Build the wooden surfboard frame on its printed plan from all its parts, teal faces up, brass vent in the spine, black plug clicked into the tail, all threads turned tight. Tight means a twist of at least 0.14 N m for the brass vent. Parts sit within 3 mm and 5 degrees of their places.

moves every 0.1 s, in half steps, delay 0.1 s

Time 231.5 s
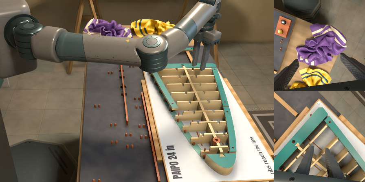C534 R573664542500600500562500421034e518618477 L469632669500600500441500581128e387578687

R470498650501536498500
R470496650501536498500
R470496650501536498500
R472496651501536498500
R472498651501536498500
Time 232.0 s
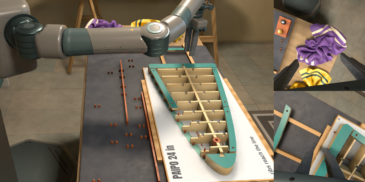C534 R568664573500600500539500408034e521617502 L469632669500600500441500581128e387578687

R470498650501536498500
R470498643501536498500
R474502628501532498500
R480508598501524498500
R486514566501516498500
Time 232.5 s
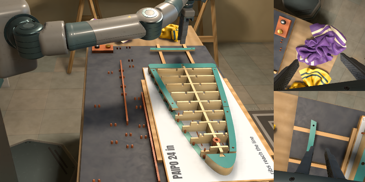C534 R563664603500600500514500401034e517614531 L469632669500600500441500581128e387578687

R491512533
hold
hold
R498498499500500500500
hold
